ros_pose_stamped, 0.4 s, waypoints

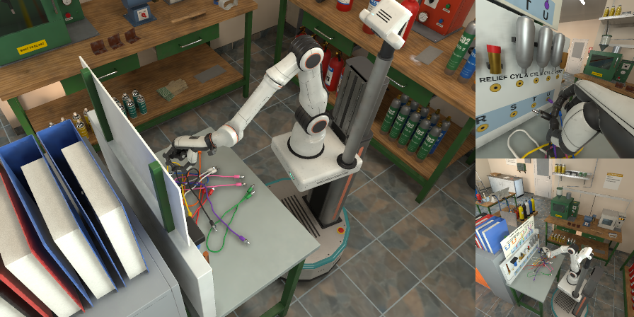R 667 -52 155, 52 12 -85, 62 -74 28, 0, tips 26 57 156, 31 76 156, 10 64 89, -14 61 79, -31 59 72. Base. Camera 831 953 1409, -26 -58 -77, -92 39 1
pose: {position: {x: 0.6670, y: -0.0524, z: 0.1547}, orientation: {x: 0.891, y: 0.361, z: 0.274, w: 0.044}}
gripper: {position: 0.0000}
thumb: {thumb_x: 0.0256, thumb_y: 0.0569, thumb_z: 0.1559}
index: {index_x: 0.0307, index_y: 0.0764, index_z: 0.1561}
middle: {middle_x: 0.0095, middle_y: 0.0637, middle_z: 0.0892}
ring: {ring_x: -0.0142, ring_y: 0.0610, ring_z: 0.0793}
little: {little_x: -0.0313, little_y: 0.0594, little_z: 0.0718}
base: {forward: 0.0000, left: 0.0000, turn_left: 0.000}

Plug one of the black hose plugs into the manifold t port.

pose: {position: {x: 0.6783, y: -0.0729, z: 0.1213}, orientation: {x: 0.925, y: 0.233, z: 0.301, w: -0.009}}
gripper: {position: 0.0002}
thumb: {thumb_x: 0.0265, thumb_y: 0.0724, thumb_z: 0.1471}
index: {index_x: 0.0295, index_y: 0.0631, index_z: 0.1485}
middle: {middle_x: 0.0095, middle_y: 0.0638, middle_z: 0.0892}
ring: {ring_x: -0.0143, ring_y: 0.0608, ring_z: 0.0794}
little: {little_x: -0.0304, little_y: 0.0586, little_z: 0.0726}
base: {forward: 0.0002, left: 0.0000, turn_left: 0.000}
